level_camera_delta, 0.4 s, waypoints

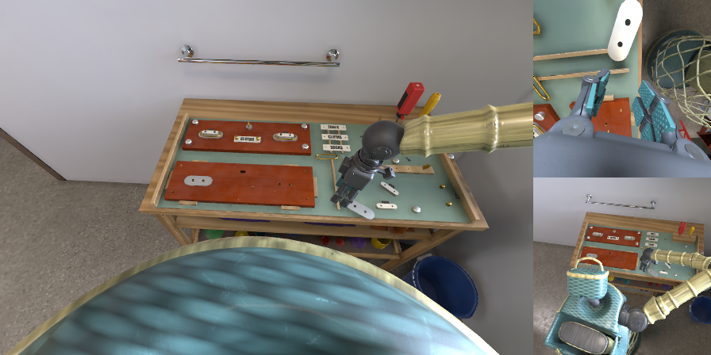R 230 603 361, -11 99 2, -43 -3 -90, 50. Base. Camera 700, 0 82 57, 100 0 0

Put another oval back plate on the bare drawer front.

R577511486499507501500 B500500500
